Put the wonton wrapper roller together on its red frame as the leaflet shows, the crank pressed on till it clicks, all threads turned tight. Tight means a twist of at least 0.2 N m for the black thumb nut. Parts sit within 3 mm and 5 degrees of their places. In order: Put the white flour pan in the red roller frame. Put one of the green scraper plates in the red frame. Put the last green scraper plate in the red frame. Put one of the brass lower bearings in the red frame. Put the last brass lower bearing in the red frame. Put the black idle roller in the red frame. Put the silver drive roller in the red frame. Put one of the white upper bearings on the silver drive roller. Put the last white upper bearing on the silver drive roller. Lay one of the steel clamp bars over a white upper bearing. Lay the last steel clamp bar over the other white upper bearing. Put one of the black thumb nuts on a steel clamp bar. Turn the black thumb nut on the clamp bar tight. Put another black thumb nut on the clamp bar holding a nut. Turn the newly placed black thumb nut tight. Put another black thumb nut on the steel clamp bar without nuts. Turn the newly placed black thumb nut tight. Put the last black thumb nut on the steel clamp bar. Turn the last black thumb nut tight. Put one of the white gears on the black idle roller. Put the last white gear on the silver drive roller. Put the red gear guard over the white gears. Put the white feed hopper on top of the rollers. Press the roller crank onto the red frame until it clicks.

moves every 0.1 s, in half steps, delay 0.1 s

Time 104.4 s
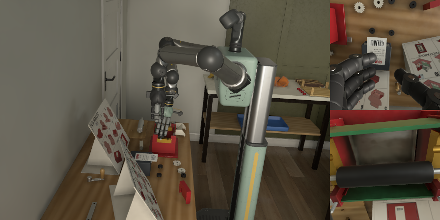C521 R509698693483598502496501400126t500410637i523604628m500592637r477604628e512588754 L501654617500600501497501400027t500523645i523479647m500479647r477478647e551569565

R502482501
hold
R501498502
hold
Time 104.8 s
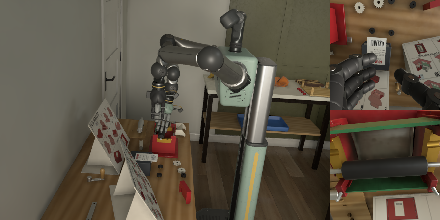C521 R509695693483598502496501400126t500410637i523604628m500592637r477604628e513587754 L501654617500600501497501400027t500523645i523479647m500479647r477478647e551569565

R500494506
R491478524499500496500
R478462546500500492500
R464468571499500489500
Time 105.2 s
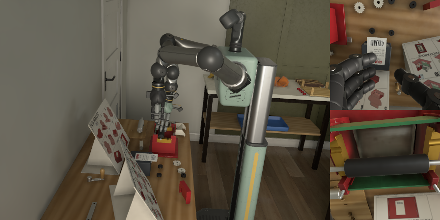C521 R507692696485599502496501400126t500410637i523604628m500592637r477604628e514584761 L501654617500600501497501400027t500523645i523479647m500479647r477478647e551569565

R452484590500498487500
R448496597500498487500e523496584
R446498596500500487500e524496572
R448498595500500487500e523500561
